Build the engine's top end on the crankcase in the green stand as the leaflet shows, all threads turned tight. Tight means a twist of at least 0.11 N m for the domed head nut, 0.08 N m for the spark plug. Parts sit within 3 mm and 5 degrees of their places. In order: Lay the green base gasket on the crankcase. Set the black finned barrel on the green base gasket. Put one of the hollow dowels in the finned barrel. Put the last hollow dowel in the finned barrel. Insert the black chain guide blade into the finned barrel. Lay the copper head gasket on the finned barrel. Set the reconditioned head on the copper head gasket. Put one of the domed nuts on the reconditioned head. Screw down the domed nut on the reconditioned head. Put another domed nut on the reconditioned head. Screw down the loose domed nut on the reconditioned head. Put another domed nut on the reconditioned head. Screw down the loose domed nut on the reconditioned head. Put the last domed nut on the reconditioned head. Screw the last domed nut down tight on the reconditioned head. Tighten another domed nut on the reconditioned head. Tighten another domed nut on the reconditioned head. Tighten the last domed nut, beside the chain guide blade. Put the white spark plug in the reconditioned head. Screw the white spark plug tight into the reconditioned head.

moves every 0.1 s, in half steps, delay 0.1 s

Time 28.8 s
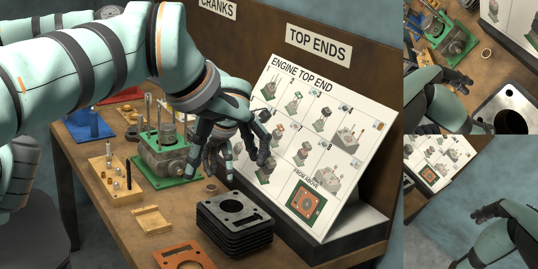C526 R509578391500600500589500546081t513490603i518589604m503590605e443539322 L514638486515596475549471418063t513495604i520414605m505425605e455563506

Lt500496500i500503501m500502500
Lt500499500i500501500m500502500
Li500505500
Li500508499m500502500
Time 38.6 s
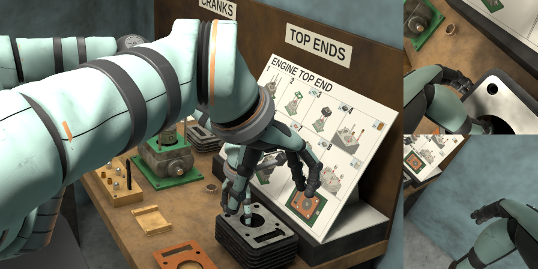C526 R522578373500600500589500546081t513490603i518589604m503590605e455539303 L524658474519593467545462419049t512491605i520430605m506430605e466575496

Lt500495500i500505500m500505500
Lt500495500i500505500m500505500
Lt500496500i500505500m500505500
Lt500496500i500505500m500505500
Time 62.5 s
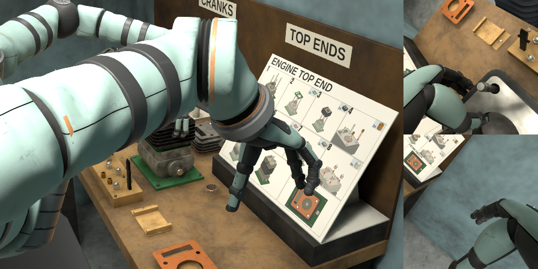C526 R522578374500600500589500546081t513490603i518589604m503590605e455539303 L485634540478590537461457581033t514480604i520434605m504434605e417567544

L499494494510500504500
L499494494
L499492494
hold
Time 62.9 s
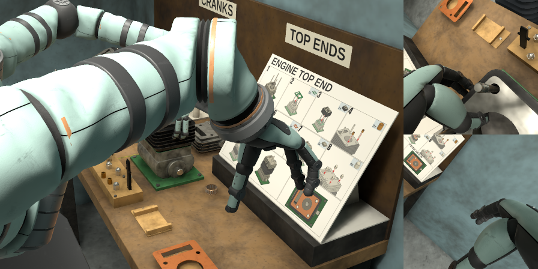C526 R522578374500600500589500546081t513490603i518589604m503590605e455539303 L485635540478590539461455581033t514480604i520434605m505434605e417568544

hold
hold
hold
L498488492
L497498493500500500500t502473490i499517497m500516496
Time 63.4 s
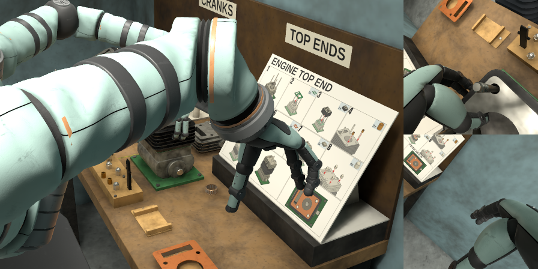C526 R522578374500600500589500546081t513490603i518589604m503590605e455539303 L485635540478590539461456581033t514480604i520434605m505434605e417568544

Lt501490498i500506500m500505499
Lt500501500i500499500m500499500
Lt500501500i500498500m500498500
Lt500501500i500498500m500497500
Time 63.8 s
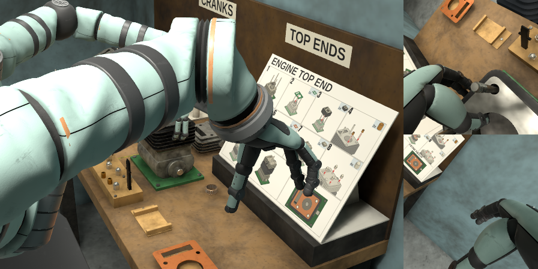C526 R521578373500600500589500546081t513490603i518589604m503590605e455539303 L485636540479590537460457581035t513482605i520434606m505434605e417568545

L498498496502500501500t501501500i500498500m500497500
Lt501505499i500495500m500494500
L498498499t500509499m500496500
Lt500509499i500498500m501499500
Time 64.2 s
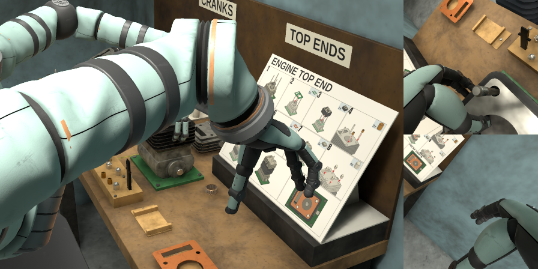C526 R521578373500600500589500546081t513490603i518589604m503590605e456539303 L485636539479590538461456581043t514485605i520431605m505430605e418568544

Lt499504500i500502500m501502500
Lt499500501m501503500
Lm500502500
hold
Lt500499500
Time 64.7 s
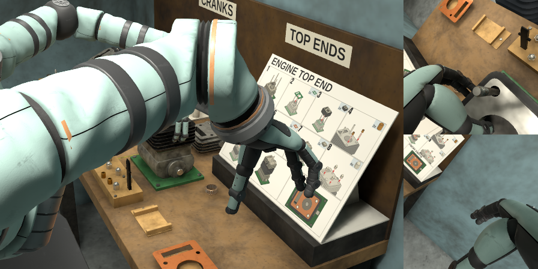C526 R521578373500600500589500546081t513490603i518589604m503590605e456539303 L485636539478590538461456581049t513492605i520430605m505430605e418568544

hold
hold
hold
L499498502
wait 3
L497478501
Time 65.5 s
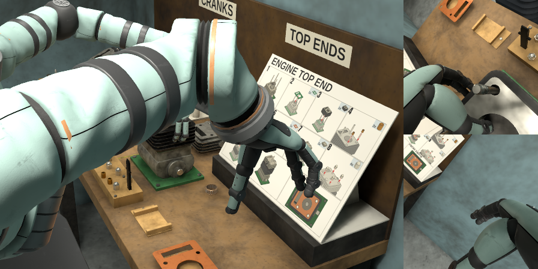C526 R521578373500600500589500546081t513490603i518589604m503590605e456539303 L485636539478590538461456581048t513491605i520430605m505430605e418568544

L497458501
L498436499
L498420499
L497416498
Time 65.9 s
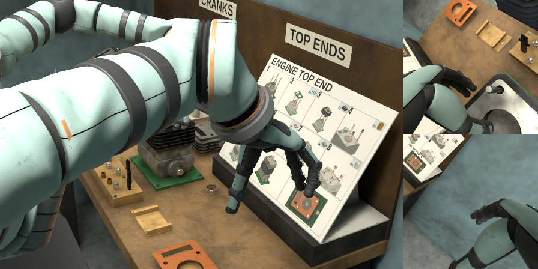C526 R521578373500600500589500546081t513490603i518589604m503590605e455539303 L485626540479590539461456581048t513491605i520430605m505430605e417565544

L497420498e497462493
L497440501e501468491
L499462502
L500480500
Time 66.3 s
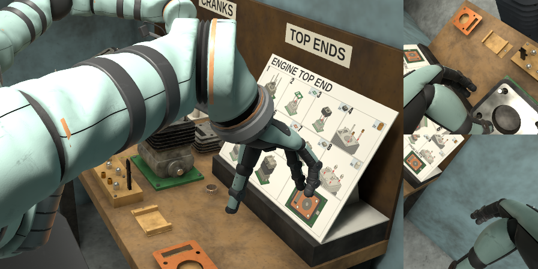C526 R521578373500600500589500546081t513490603i518589604m503590605e456539303 L485611539479590539461456581048t513491605i520430605m505430605e416557543

hold
hold
hold
hold
B499507500
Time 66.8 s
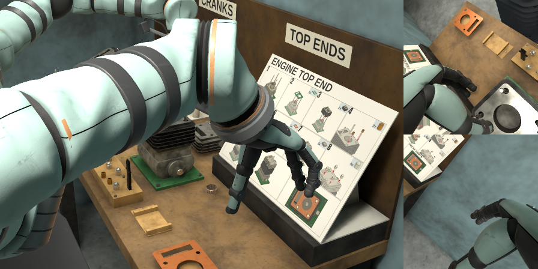C526 R521578373500600500589500546081t513490603i518589604m503590605e456539303 L485610539478590538461456581048t513491605i520430605m505430605e416556543

B497519500
B496531500
L487500513 B495542500
B493551500
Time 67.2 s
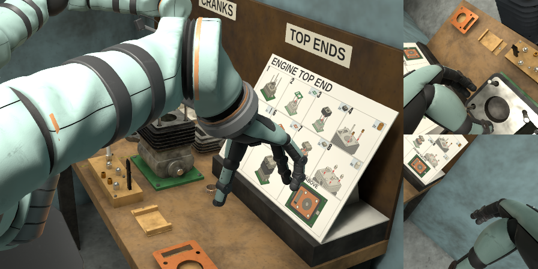C526 R516578380500600501589500546081t513490603i518589604m503590605e451539310 L480609547478589539461455580048t513491605i520430605m505430605e411556549

B492557500
B492560500
B492560500
B492558500
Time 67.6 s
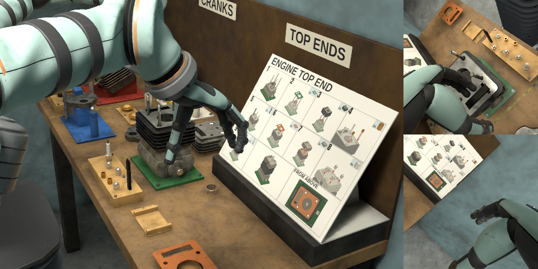C526 R501577403500600500589500546081t513490603i518589604m503590605e437539330 L465610569479590538461456581048t513491605i520430605m505430605e397556569

B493552500
B494544500
B496533500
B497521500
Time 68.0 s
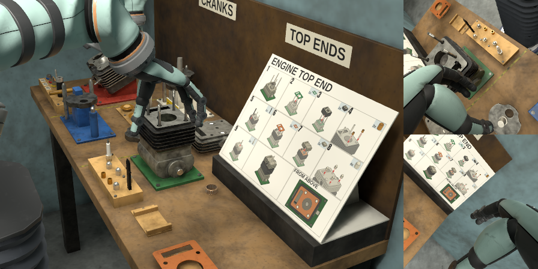C526 R487577422500600500589500546081t513490603i518589604m503590605e424539349 L451610588479590538461456581048t513491605i520430605m505430605e384556588

hold
hold
hold
hold
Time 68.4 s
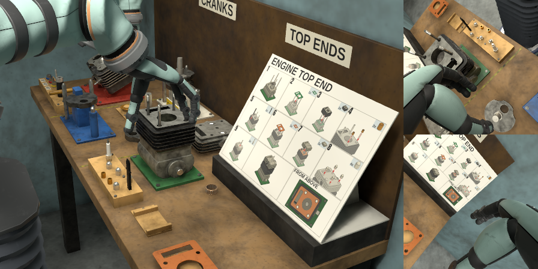C526 R487578423500600500589500546081t513490603i518589604m503590605e420539353 L450609589478590539461456581048t513491605i520430605m505430605e381556593

hold
hold
hold
hold
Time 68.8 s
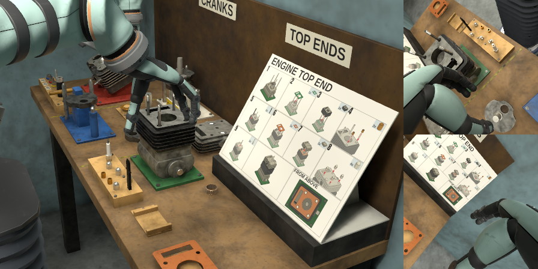C526 R486577423500600500589500546081t513490603i518589604m503590605e420539353 L450610590478590538461456581048t513491605i520430605m505430605e381556593

hold
hold
hold
Ri501500500m501500500
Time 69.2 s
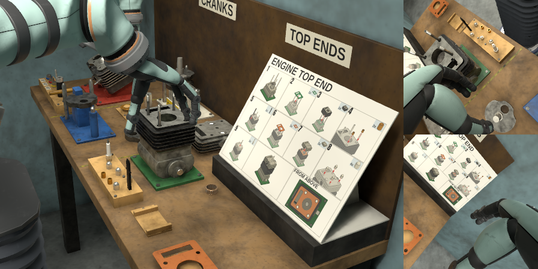C526 R486578423500600500589500546081t513490603i518589604m503590605e420539353 L450610589478590539461456581048t513491605i520430605m505430605e381556593

Ri502500500
Rm502500500
hold
hold
hold
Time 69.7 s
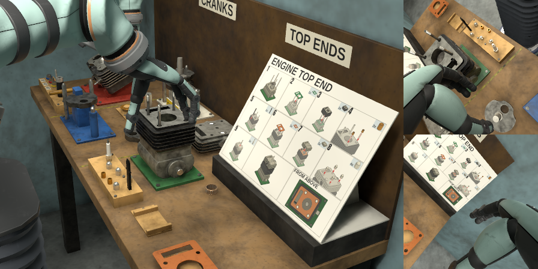C526 R486578423500600500589500546081t513490603i520589604m505590605e420539353 L450610589478590538461456581048t513491605i520430605m505430605e381556593

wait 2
R498498503502500501500
R501504513506500502500
R507510526510500504500e540516497
R511516542515498507500e560526498
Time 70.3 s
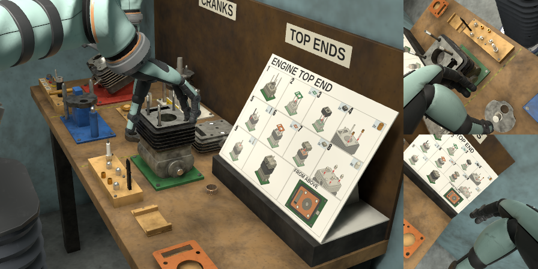C526 R487579425499600503589500546081t513490603i520589604m506590605e422539353 L450610589478590538461456581048t513491605i520430605m505430605e381556593

R514522561521498508500e574530502
R511526580525498513500e589534509
R503528596528496515500e600540521
R492530613529494518500
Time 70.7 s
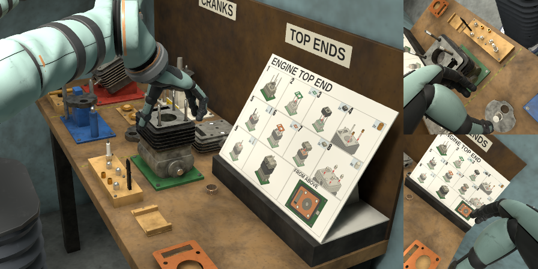C526 R489584441489598519588500548081t513490603i520589604m506590605e438545354 L450610589478590539461456581048t513491605i520430605m505430605e381556593

R481532628528490523500
R467536635524488522500e618550572
R454540637514484519500e613546590
R445546628505478510500e603546610
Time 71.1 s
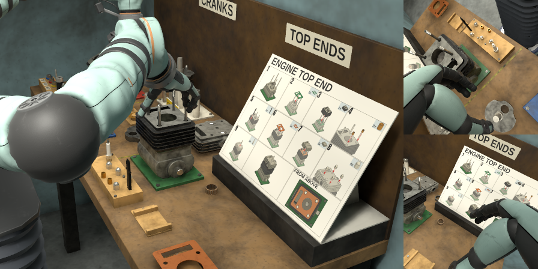C526 R484592470472590534583505555081t513490603i520589604m506590605e463556365 L450610589478590539461456581048t513491605i520430605m505430605e380556593

R440556618493472500500
R439562604484468488500
R439562594482466479500e557548635
R436558587483466475500e541548634
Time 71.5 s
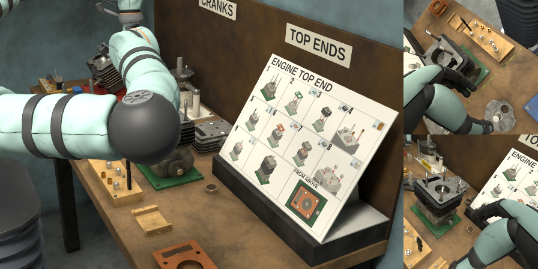C526 R471606495468592520570509571081t513490603i520589604m506590605e483565392 L450610590478590539461456581048t513491605i520430605m505430605e380556593

R434552579485466472500e523542633
R433544569488468471500e508538623
R434534560492472471500e497534609
R439526549494476475500e491528593
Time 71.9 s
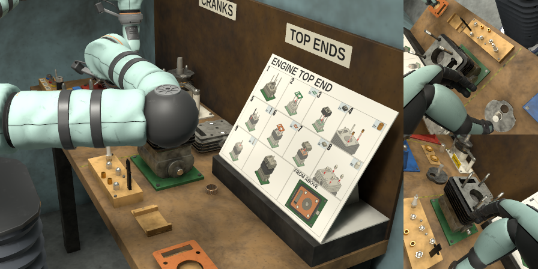C526 R457617511484599503551505586081t513490603i520589604m506590605e488574421 L450610590478590538461456581048t513491605i520430605m505430605e380555593

R447520540498482480500e488524575
R459512528500486486500e486518555
R470506517499490490500e489512536
R484502507502494494500e494508517
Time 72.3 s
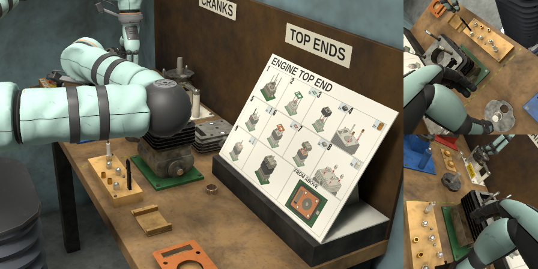C526 R447622520498600500540501592081t513490603i520589604m506590605e486579439 L450610590479590538461456581048t513491605i520430605m505430605e380555593

R496500500501498498500e500506504
R499498497e500504500
R499496497
hold
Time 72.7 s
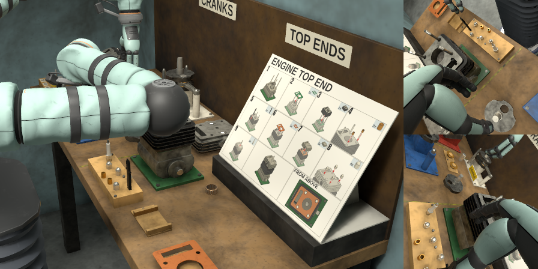C526 R446622520500600500539500592081t513490603i520589604m506590605e485580441 L450610590478590538461456581048t513491605i520430605m505430605e380556593

hold
hold
R499494494
hold
hold
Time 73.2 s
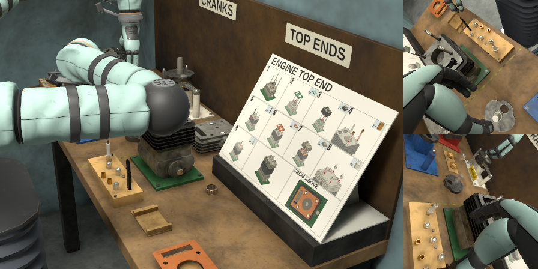C526 R446622520500600500539500592081t513490603i520589604m506590605e485579441 L450610590478590538461456581048t513491605i520430605m505430605e380555593

Ri500498501
R498506496t500503501i500496501m500499500
R498514496t500512503i500492502m500494501
R499516497t500504501i500496500m500495500
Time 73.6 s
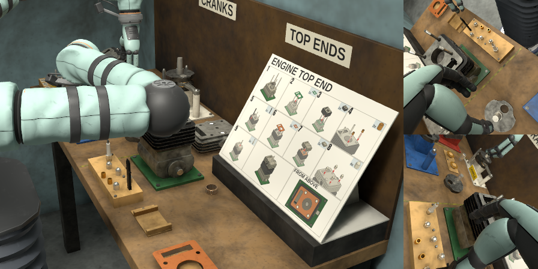C526 R446623520500600500539500592081t513491604i520586605m506589605e485580441 L450610590478590538461456581048t513491605i520430605m505430605e380555593

R499516497t500505500i500496500m500496500
R499518497i500497499m500496499
R499518497t500503500i500496500m500496500
R498518496t500504500i500496500m500495500
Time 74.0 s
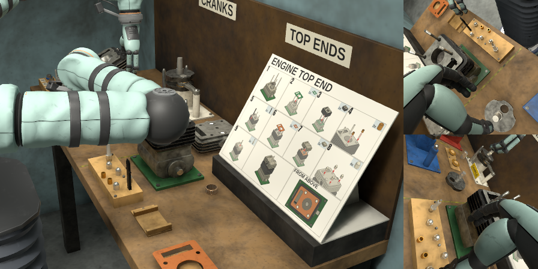C526 R446627520500600500539500592070t513498605i520579605m505583605e485583440 L450610590478590538461456581048t513491605i520430605m505430605e380555593

R497516498t500504500i500495500m500495500
R498516499m500495500
R499518497t500503500i500495500m500495500
R499518497t500504500i500495500m500495500
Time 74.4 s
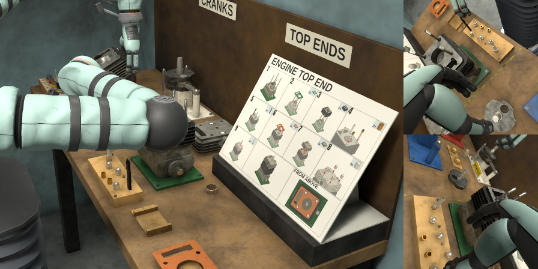C526 R446632520500600500539500592061t513502605i520574605m505577605e484587440 L450610590478590538461456581048t513491605i520430605m505430605e380555593

R499516497501500498500t500506500i500495500m500495500
R499516497t500509500i500495500m500495500
R499516497t500505500i500495500m500495500
R498516496t500503500i500495500m500495500
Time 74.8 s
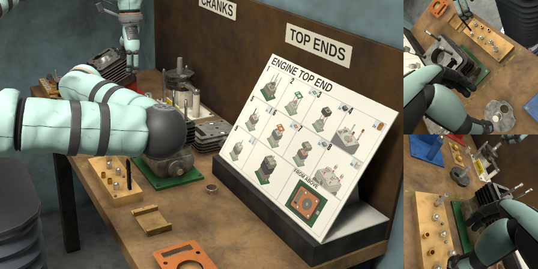C526 R446636520500600500539500592047t513510605i520568605m505570605e484590440 L450610590478590538461456581048t513491605i520430605m505430605e380555593

R498518496t500505500i500495500m500495500
R499518497t500504500i500495500m500495500
R499520497t500506500i500495500m500493500
R499528497i500495500m500495500
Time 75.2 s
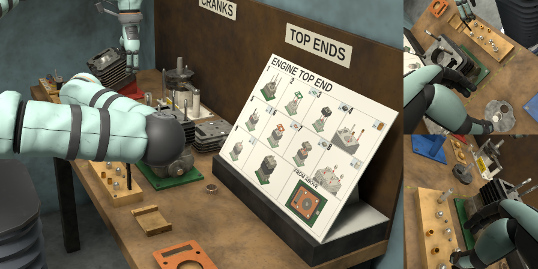C526 R446641520500600500539500592037t513514605i520562605m505564605e483594439 L450610590478590538461456581048t513491605i520430605m505430605e380555593

R499536497t500505500i500495500m500495500
R498538499t500505500m500495500
R499536497t500503500i500499500m500499500
R499522497t501513497i500494499m500494498
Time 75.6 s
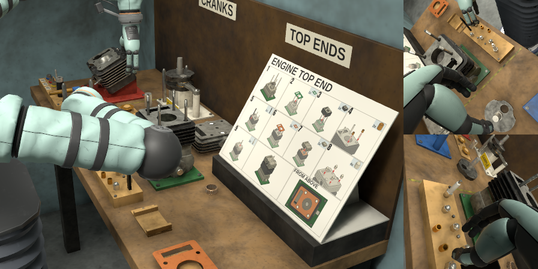C526 R446649520500600500539500592025t513520605i519557605m505558605e482599439 L450610590478590538461456581048t513491605i520430605m505430605e380555593

R498506496t500502500i501500500m500499500
hold
hold
R498510499i500501500
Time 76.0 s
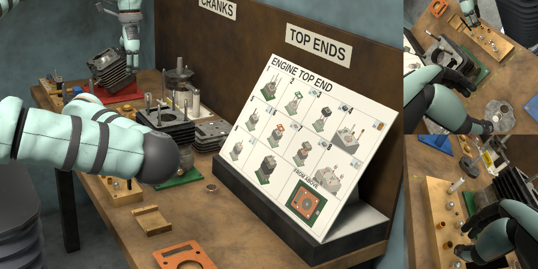C526 R446652520500600500539500592020t513523605i520556605m505556605e481602438 L450610590478590538461456581048t513491605i520430605m505430605e380555593

R500524500
R499530497
R499530497
R499526497
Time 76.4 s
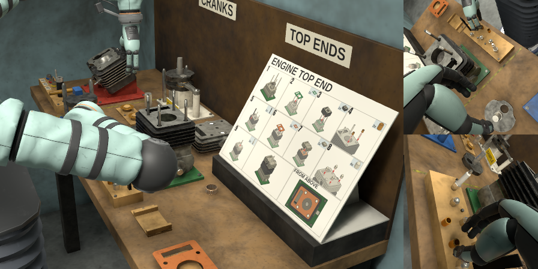C526 R446657520500600500539500592022t513522605i520556605m505556605e480605438 L450610590478590538461456581048t513491605i520430605m505430605e380555593

R499520497
R499510497
hold
R498498499
